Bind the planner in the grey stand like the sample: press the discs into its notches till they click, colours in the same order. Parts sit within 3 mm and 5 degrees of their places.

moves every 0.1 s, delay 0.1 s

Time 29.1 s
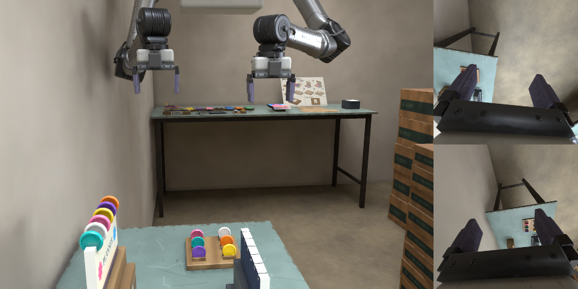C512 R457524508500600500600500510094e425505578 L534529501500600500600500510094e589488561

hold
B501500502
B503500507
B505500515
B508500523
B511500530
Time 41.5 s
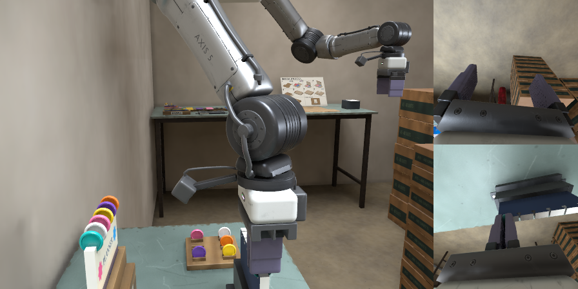C512 R512569359500600500490500599004e479459398 L633529544500600500509500600094e584488609

hold
R500501500
R500503500500500499510
hold
hold
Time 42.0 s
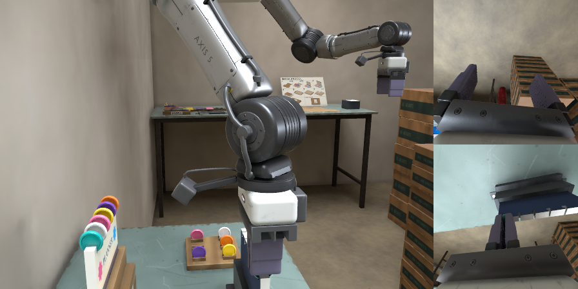C512 R512570360501600500490500599004e479460399 L633529544500600500509500600094e584488609

hold
hold
R500500500
R500499500
R500493500
R500486500
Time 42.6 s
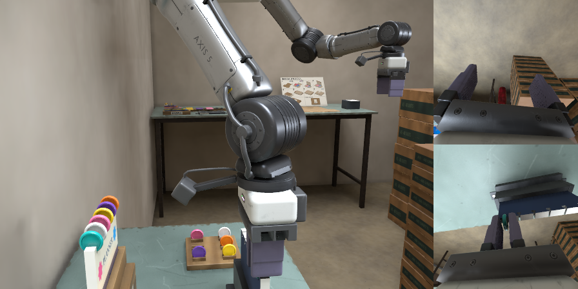C512 R512569360501600500490500599014e479460399 L633529544500600500509500600094e584488609

R500480502
R499478508500500500505
R497479523
R495484539e481475500
R494493549e469496516
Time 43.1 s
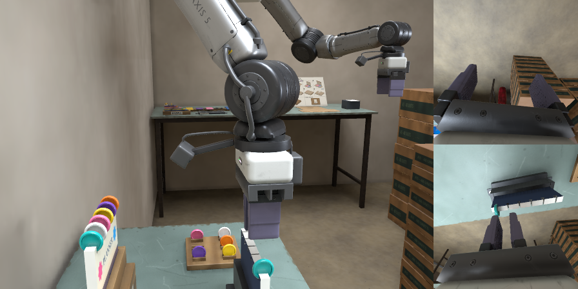C512 R512558367500600500490500599019e474447395 L633529544500600500509500600094e584488609

R493503552e460518533
R493510552e464526538
R494514550e475523532
R495517548
R494519548
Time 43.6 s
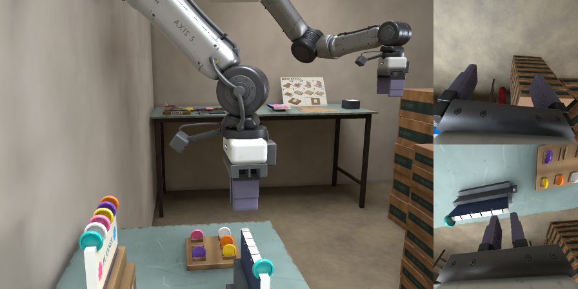C512 R508561394500600500490500599019e457453409 L633529544500600500509500600094e584488609

R494521549
R494523548
R494524547
R494524546
R494525546
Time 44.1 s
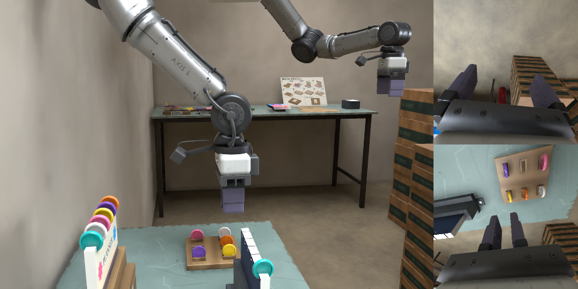C512 R505572418501600500490500599019e451465426 L633529544500600500509500600094e584488609

R495525544
R496521537
R496516527
R498508513
R499502504
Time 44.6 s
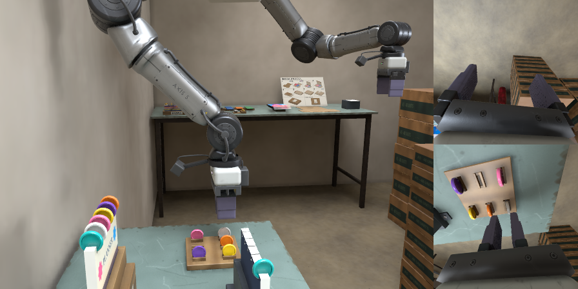C512 R502585440501600500490500599019e449476443 L633529544500600500509500600094e584488609

hold
hold
R499518500
R499533499
R501526500
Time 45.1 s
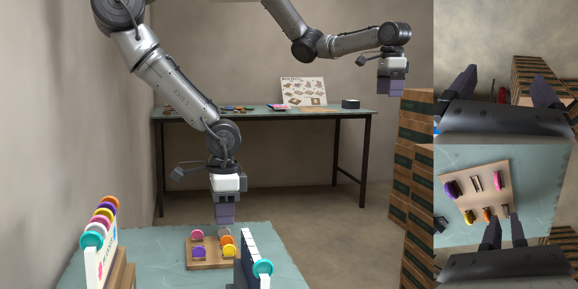C512 R501591440500600500490500599019e450478444 L633529544500600500509500600094e584488609

R500512500
hold
hold
R500500500500500500481
R500500499
hold
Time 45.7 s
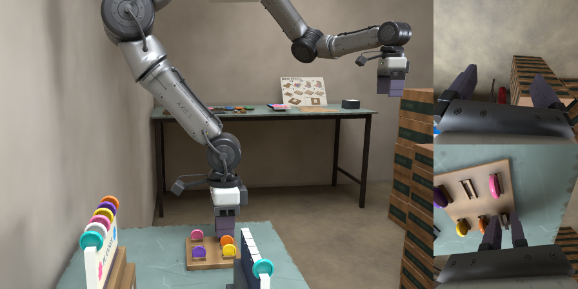C512 R502596441501600500490500599019e454483445 L633529544500600500509500600094e584488609

hold
hold
hold
R500498500
R500490500
